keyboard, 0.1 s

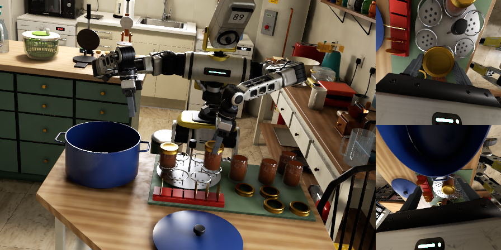R -138 567 1406, 22 96 -19, -5 21 98, 86. L 178 659 1381, -18 98 1, 4 -1 100, 71. Base. Camera 817, 5 39 92, 99 -12 0

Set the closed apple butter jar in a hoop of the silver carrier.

R> a1 L> a15 s14 q9 x8
